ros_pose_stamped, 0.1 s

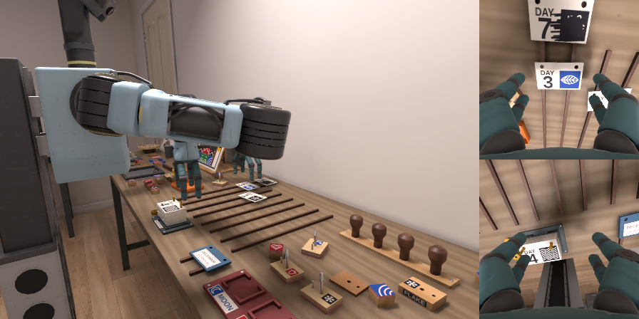R 263 -81 115, 0 1 -100, -21 -98 -1, 91, tips 19 -53 131, 19 54 131, -19 54 131, -19 -54 131. L 576 108 62, -1 1 -100, 5 -100 -1, 94, tips 19 55 131, 19 -55 131, -19 -55 131, -19 55 131. Base. Camera 7 -795 357, 50 84 -22, 85 -52 -4
right_pose: {position: {x: 0.2628, y: -0.0810, z: 0.1149}, orientation: {x: -0.995, y: 0.105, z: 0.003, w: 0.006}}
right_gripper: {position: 0.0910}
right_thumb: {thumb_x: 0.0185, thumb_y: -0.0532, thumb_z: 0.1311}
right_index: {index_x: 0.0186, index_y: 0.0540, index_z: 0.1311}
right_middle: {middle_x: -0.0186, middle_y: 0.0544, middle_z: 0.1312}
right_ring: {ring_x: -0.0186, ring_y: -0.0539, ring_z: 0.1312}
left_pose: {position: {x: 0.5759, y: 0.1085, z: 0.0623}, orientation: {x: -1.000, y: -0.025, z: 0.003, w: 0.003}}
left_gripper: {position: 0.0944}
left_thumb: {thumb_x: 0.0185, thumb_y: 0.0552, thumb_z: 0.1311}
left_index: {index_x: 0.0186, index_y: -0.0555, index_z: 0.1309}
left_middle: {middle_x: -0.0186, middle_y: -0.0554, middle_z: 0.1309}
left_ring: {ring_x: -0.0186, ring_y: 0.0552, ring_z: 0.1309}
base: {forward: 0.0000, left: 0.0000, turn_left: 0.000}

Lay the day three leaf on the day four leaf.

right_pose: {position: {x: 0.2974, y: -0.1399, z: 0.1164}, orientation: {x: -0.978, y: 0.208, z: 0.003, w: 0.002}}
right_gripper: {position: 0.0685}
right_thumb: {thumb_x: 0.0185, thumb_y: -0.0412, thumb_z: 0.1311}
right_index: {index_x: 0.0186, index_y: 0.0420, index_z: 0.1311}
right_middle: {middle_x: -0.0186, middle_y: 0.0424, middle_z: 0.1312}
right_ring: {ring_x: -0.0186, ring_y: -0.0419, ring_z: 0.1312}
left_pose: {position: {x: 0.5761, y: 0.1079, z: 0.0573}, orientation: {x: -1.000, y: -0.025, z: 0.001, w: 0.004}}
left_gripper: {position: 0.0950}
left_thumb: {thumb_x: 0.0185, thumb_y: 0.0547, thumb_z: 0.1311}
left_index: {index_x: 0.0186, index_y: -0.0549, index_z: 0.1310}
left_middle: {middle_x: -0.0186, middle_y: -0.0549, middle_z: 0.1310}
left_ring: {ring_x: -0.0186, ring_y: 0.0548, ring_z: 0.1309}
base: {forward: 0.0000, left: 0.0001, turn_left: 0.000}
